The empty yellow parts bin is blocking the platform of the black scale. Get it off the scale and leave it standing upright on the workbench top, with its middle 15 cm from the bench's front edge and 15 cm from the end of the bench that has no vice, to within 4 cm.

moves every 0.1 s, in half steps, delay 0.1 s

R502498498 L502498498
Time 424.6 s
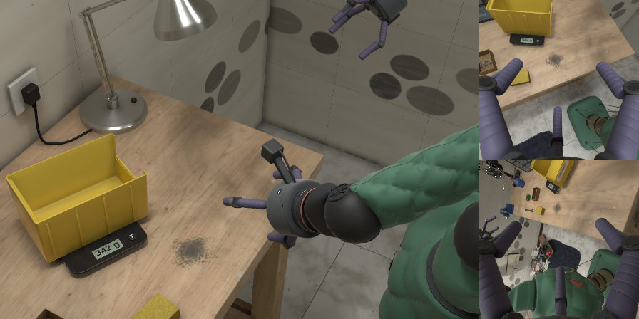C543 R561685544427553457475537589102e665606525 L516692434454563563550460577102e616605394

L492500506496502500500
L474502518488506500500
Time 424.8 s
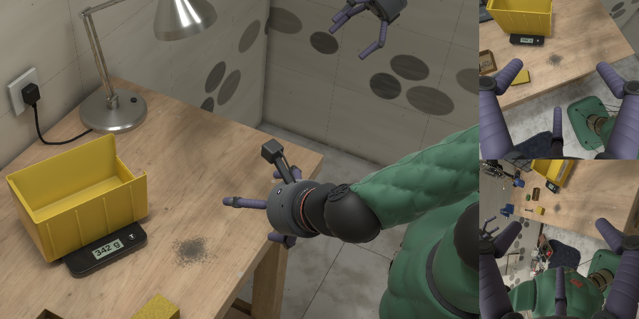C543 R561685544427553457475537589102e665606525 L516692434454563563550460577102e616605394

L457506535480512500500
L441512547472518503500
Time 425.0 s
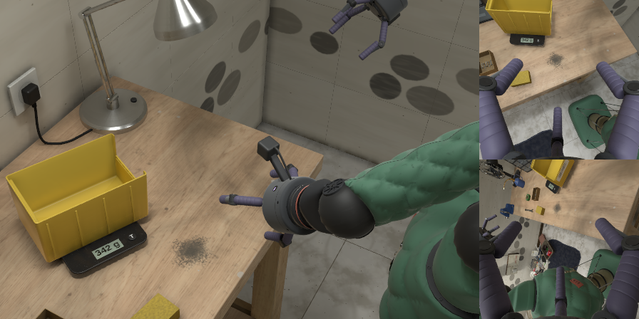C543 R561685544427553457475537589102e665606525 L514693435455565561552463577102e615605393

L431512553466522503500
R502496500 L429512555462524505500
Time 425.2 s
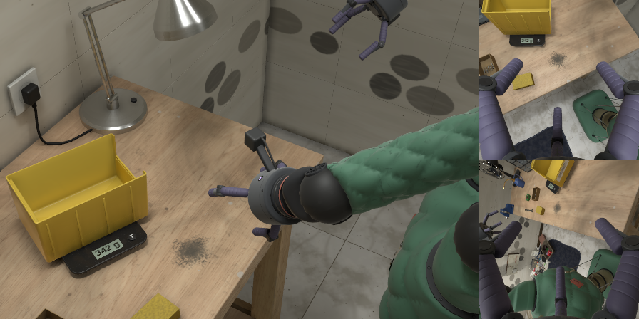C543 R561685544427553457475537589102e665606525 L509694439458570558556469577102e609605391

L429512555458526505500
L431512553458526505500
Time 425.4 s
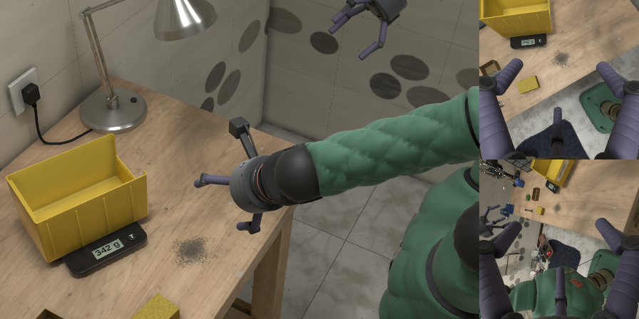C543 R561685544427553457475537589102e665606525 L503695443462575553561477576102e601605389

L433512549456526505500
L437512547456526505500
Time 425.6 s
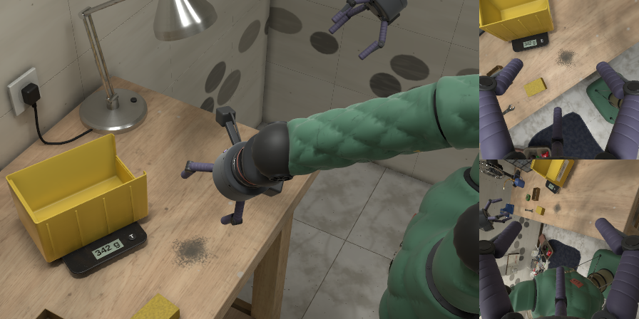C543 R561685544427553457475537589102e665606525 L498697448465581547567487573102e592605390

L439512543456526505500
L439512543456526505500
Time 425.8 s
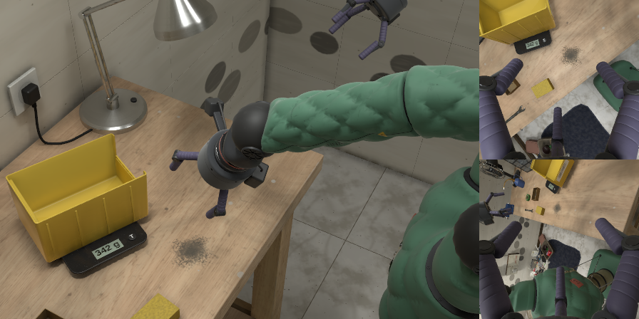C543 R561685544427553457475537589102e665606525 L494698450467585541571493570102e584606392

L439512541458526505500
L439514541458526505500
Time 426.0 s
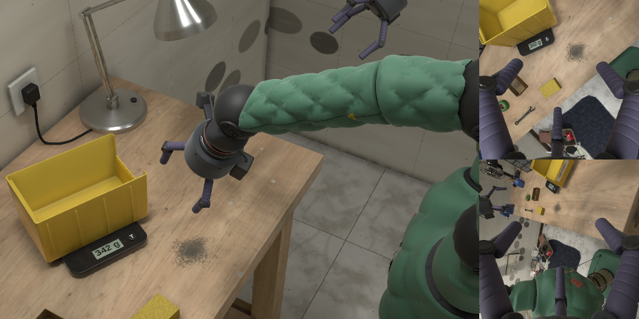C543 R561685544427553458475537589102e665606525 L488699455469590531577504563102e577607395

L441514541458526505500
L441516539456526505500
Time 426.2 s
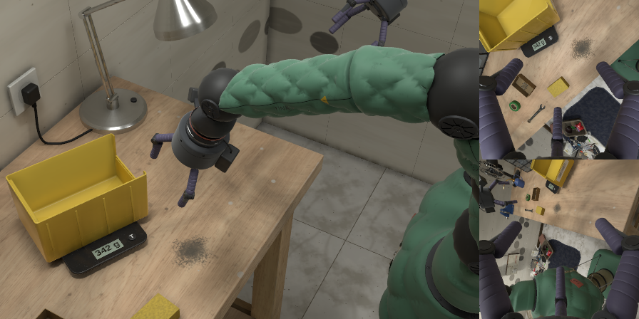C543 R561685544427553458475537589102e665606525 L483700458471593523582512557102e570609400

L439516539456526505500
L437518541456526505500
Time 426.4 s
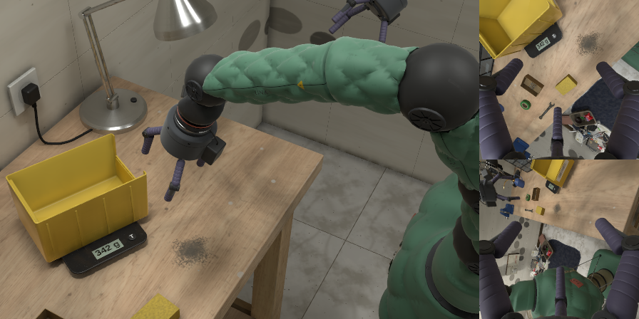C543 R561685544427553458475537589102e665606525 L478702461471595514585519549102e564611405

L435518543456526505500
L433522543456526505500
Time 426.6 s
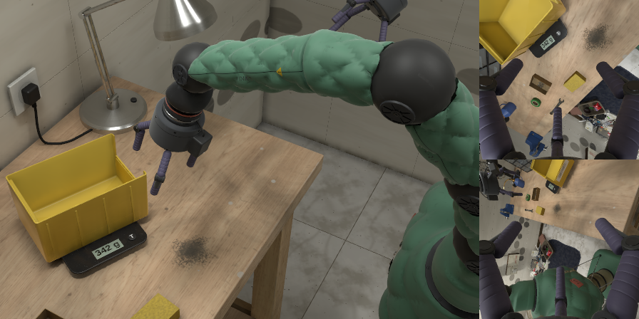C543 R561685544427553458475537589102e665606525 L473704464471596505588525540102e558613411

L429524543456526505500
L425530543458526505500
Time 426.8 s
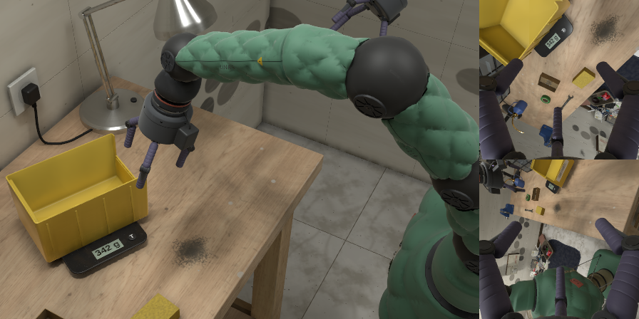C543 R561685544427553458475537589102e665606525 L467705468470595495591530530102e552617418

L425534539460524505500
L427542535464522505500
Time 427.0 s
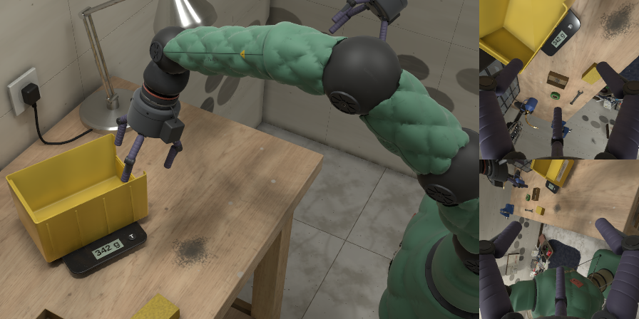C543 R561685544427553458475537589102e665606525 L461708471469594486592533520102e546622425

L436544525472518505500
L448546515482512502500
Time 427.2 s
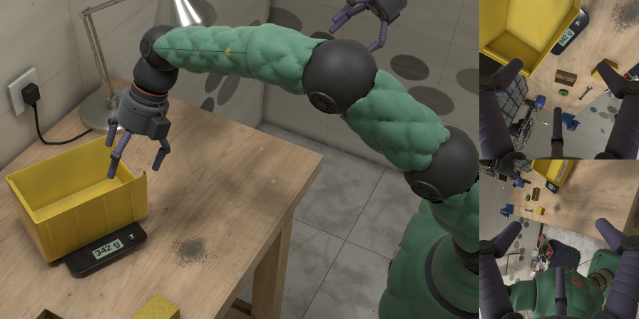C543 R561685544427553458475537589102e665606525 L455711474467592479593536511102e541628432

L464536505
hold
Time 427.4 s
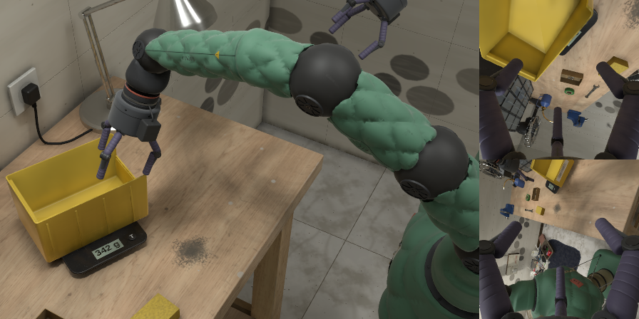C543 R561685544427553457475537589102e665606525 L451715476466591476593536506102e537633437

L492508498
hold
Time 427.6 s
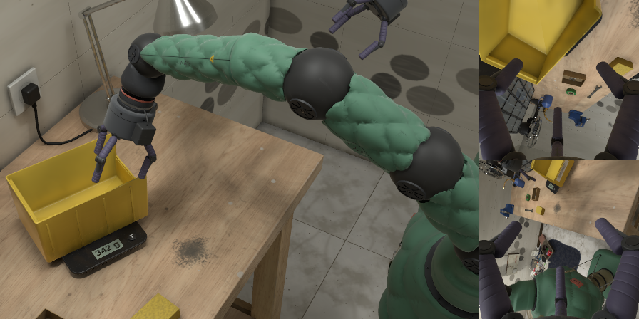C543 R561685544427553457475537589102e665606525 L449717476466591475593536505102e536635438

hold
hold
hold
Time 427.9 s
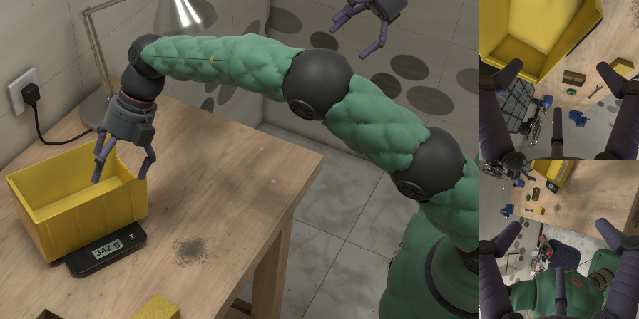C543 R561685544427553457475537589102e665606525 L449717476466591475593537505102e535636439

hold
L504494496
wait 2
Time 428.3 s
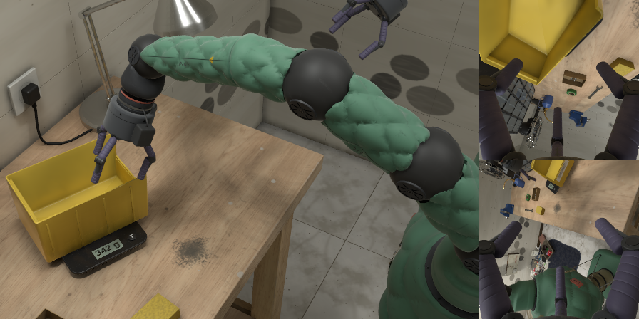C543 R561685544427553457475537589102e665606525 L449717476466591475593537505102e535636438

hold
hold
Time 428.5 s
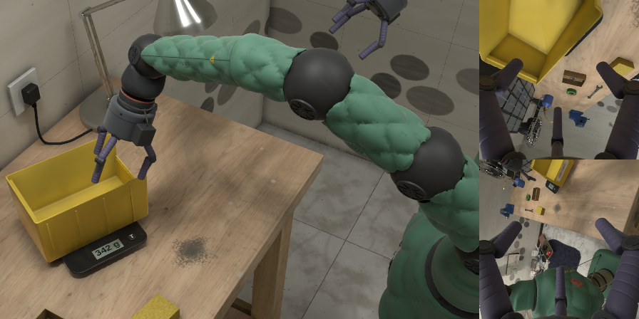C543 R561685544427553457475537589102e665606525 L449717476466591475593537505102e536635438

L494514494
L486532490
L478554482
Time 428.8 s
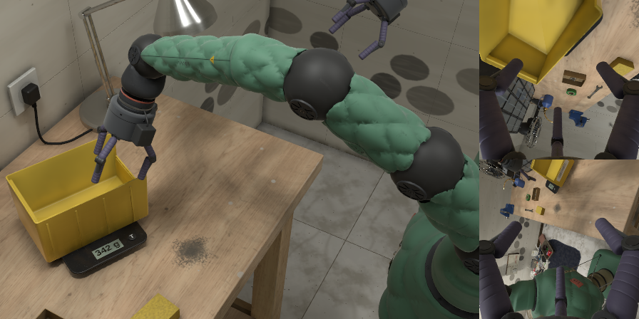C543 R561685544427553457475537589102e665606525 L449717476465591475593537505102e535636438

L472564479
L472568479
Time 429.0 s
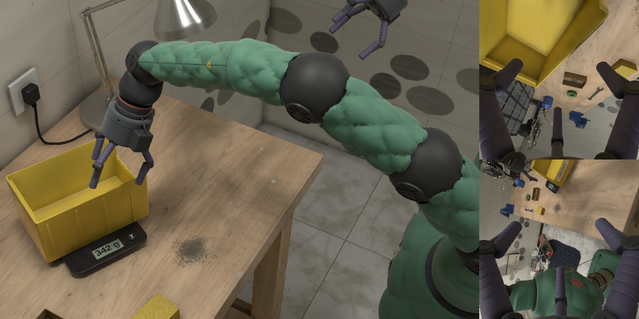C543 R561685544427553457475537589102e665606525 L447721475466591475593537505102e534638438

L474566480500500502500
L478560480
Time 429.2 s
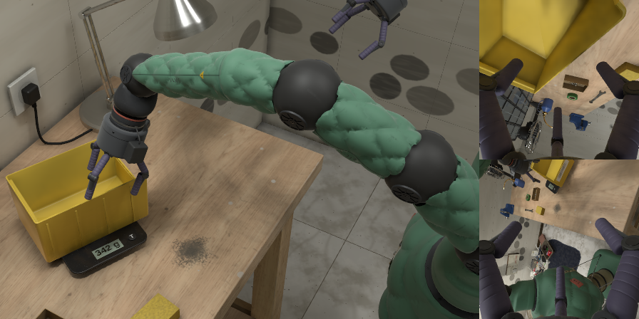C543 R561685544427553457475537589102e665606525 L445727473466591475593536505102e532641439

L480552482
L484542486
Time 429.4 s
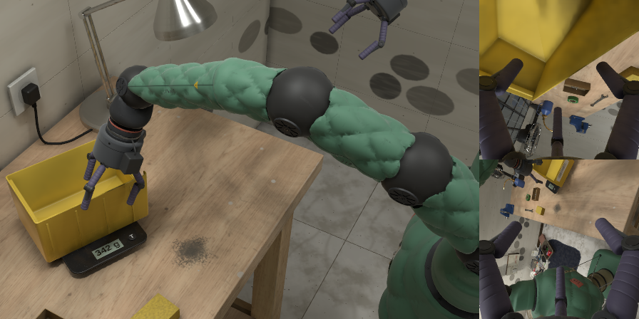C543 R561685544427553457475537589102e665606525 L443732472466590475593537505102e530644439

L488532488
L494518492
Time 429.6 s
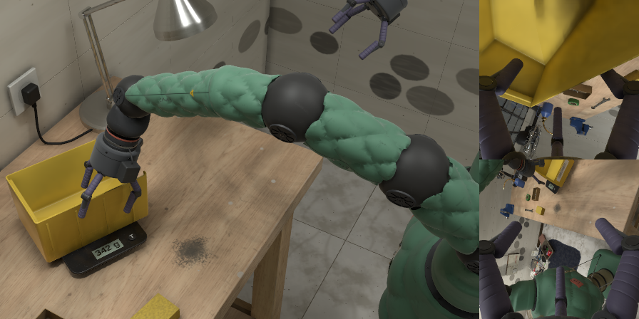C543 R561685544427553457475537589102e665606525 L441736470465590475593537505102e528647439

hold
hold
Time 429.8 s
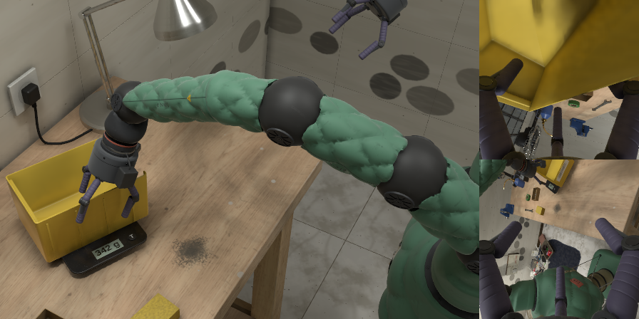C543 R561685544427553457475537589102e665606525 L440739470465590475593537505102e527648439

L502498498500500500460
L502498498500500500460
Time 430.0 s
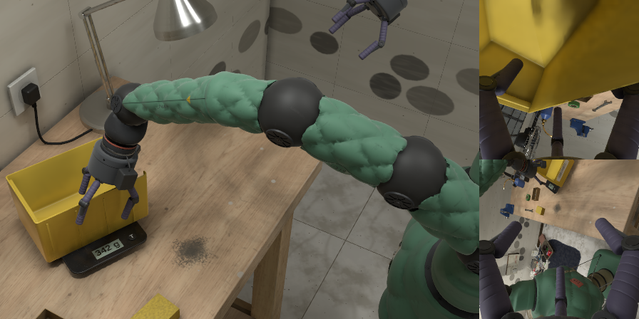C543 R561685544427553457475537589102e665606525 L440739470465590475593537505102e527649439

L502498498500500500460
hold
hold
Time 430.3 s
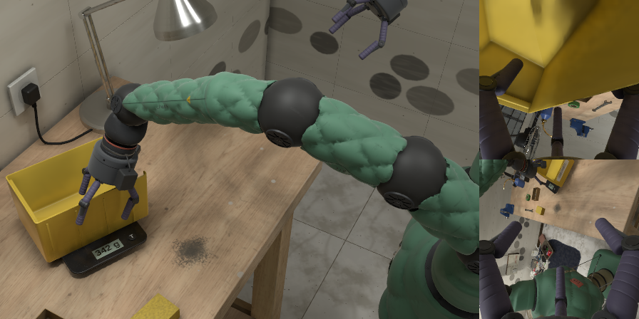C543 R561685544427553457475537589102e665606525 L440739470465590475593537505102e527649439

L502496500500500500460
L502496500500500500460
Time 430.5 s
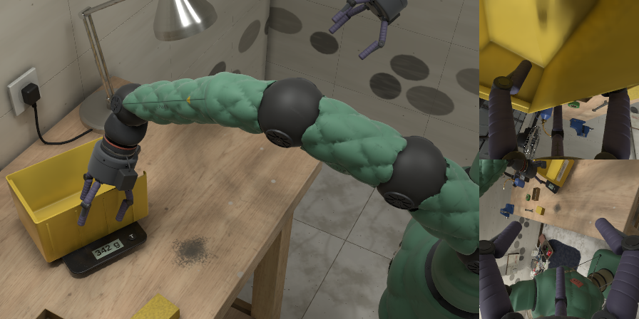C543 R561685544427553457475537589102e665606525 L440739469465590475593537505074e527649439

L502496500500500500460
L502496498500500500460
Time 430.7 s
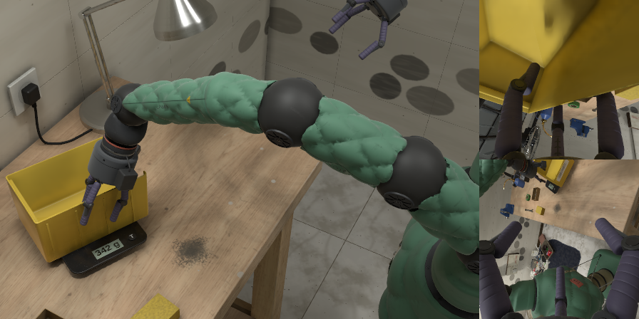C543 R561685544427553457475537589102e665606525 L440739470465590475593537505062e527649439

L502496498500500500460
L502498498500500500460
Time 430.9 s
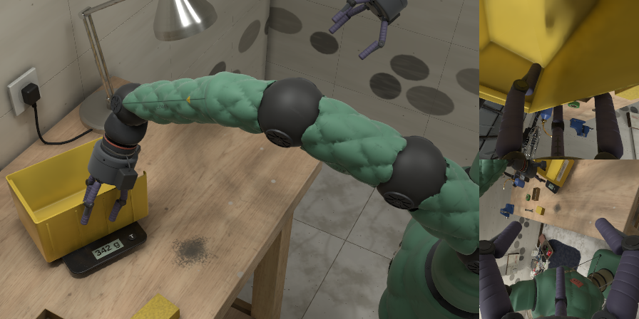C543 R561685544427553457475537589102e665606525 L440739470465590475593537505052e527649439

L502498498500500500466
hold
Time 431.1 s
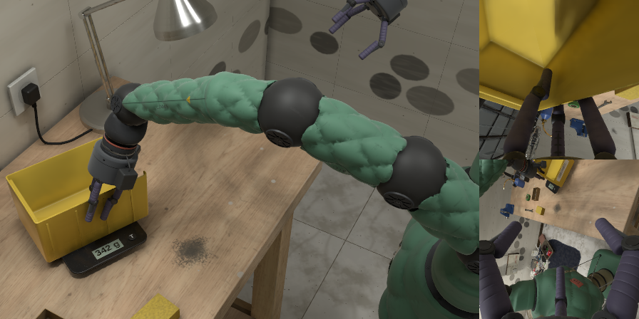C543 R561685544427553457475537589102e665606525 L440739470465590475593537505022e527649439

hold
hold
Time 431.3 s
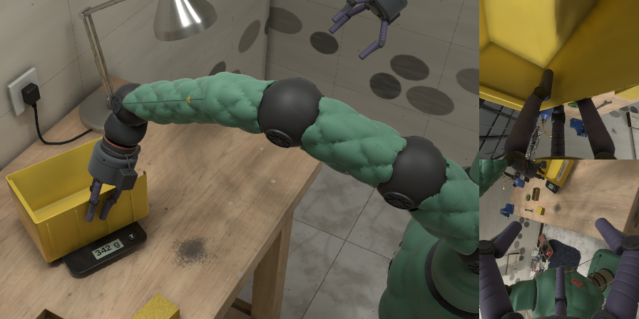C543 R561685544427553457475537589102e665606525 L440739470465590475593537505017e527649439

L502498498
L502498498
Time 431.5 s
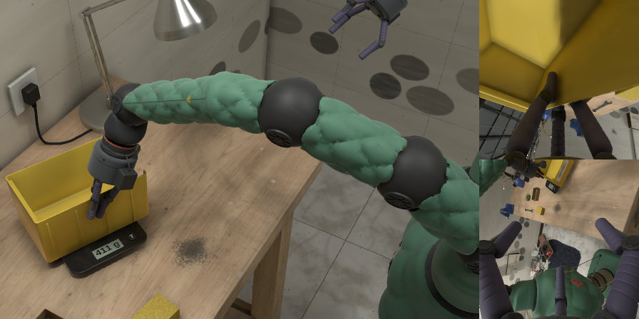C543 R561685544427553457475537589102e665606525 L440739470465590475593537505008e527649438

hold
L502496498
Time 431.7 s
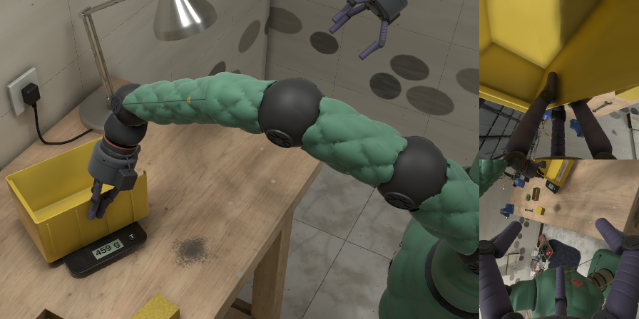C543 R561685544427553457475537589102e665606525 L440739470465591476593537505008e527648438

L502486498
L502472498
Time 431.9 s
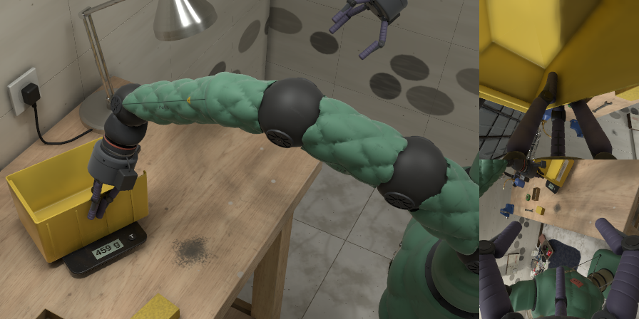C543 R561685544427553457475537589102e665606525 L440739470465591476593537505008e527648438

L502454498
L502438500
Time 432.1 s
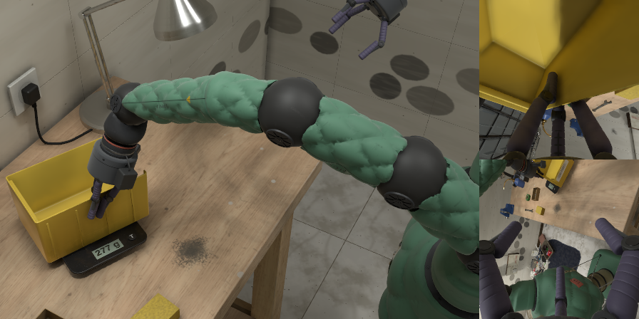C543 R561685544427553457475537589102e665606525 L440738469466591475593537505008e527648439

L500432500
L502436500
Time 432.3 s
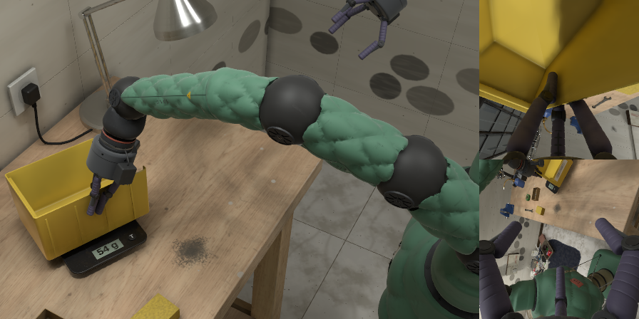C543 R561685544427553457475537589102e665606525 L440734469466590474593536505007e528647439

L502454498
hold
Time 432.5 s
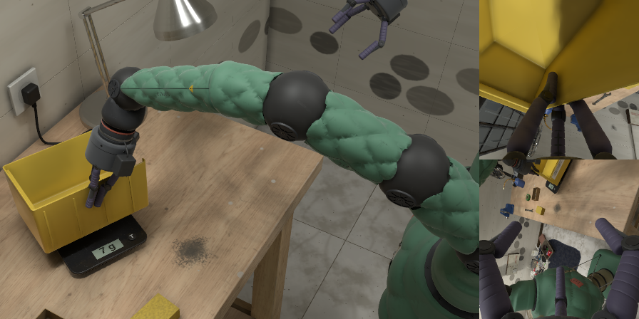C543 R561685544427553457475537589102e665606525 L440730470466590474593536505007e529645438

hold
L502492500502500502500
